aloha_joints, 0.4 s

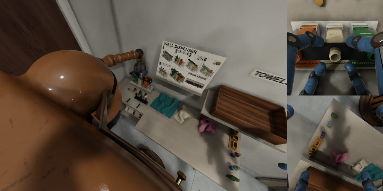R joints 83 74 -70 127 88 -115 -49, 487 -454 468, 0 0 -100, 0 100 0, 195, tips 0 -110 179, 109 0 179, 0 109 179, -109 0 179. L joints 74 74 -97 73 75 -77 -31, 655 680 189, 4 2 -100, -84 54 -2, 67, tips 0 44 179, 44 0 179, 0 -43 179, -43 0 179. Torso joints 511. Base. Head 45 53. Camera 88 53 947, 42 42 -80, 71 -70 0
[1.298, 1.293, -1.689, 1.281, 1.312, -1.341, -0.549, 0.34, 0.000, 0.044, 0.179, 0.044, 0.000, 0.179, 0.000, -0.043, 0.179, -0.043, 0.000, 0.179, 1.448, 1.287, -1.225, 2.213, 1.538, -2.012, -0.862, 1.00, 0.000, -0.110, 0.179, 0.109, 0.000, 0.179, 0.000, 0.109, 0.179, -0.109, 0.000, 0.179, 0.511, 0.000, 0.000, 0.000, 0.790, 0.930]

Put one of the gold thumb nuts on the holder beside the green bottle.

[1.300, 1.299, -1.682, 1.289, 1.316, -1.351, -0.547, 0.35, 0.000, 0.044, 0.179, 0.044, 0.000, 0.179, 0.000, -0.044, 0.179, -0.044, 0.000, 0.179, 1.447, 1.287, -1.225, 2.213, 1.538, -2.012, -0.862, 1.00, 0.000, -0.110, 0.179, 0.109, 0.000, 0.179, 0.000, 0.109, 0.179, -0.109, 0.000, 0.179, 0.511, 0.000, 0.000, 0.000, 0.789, 0.930]
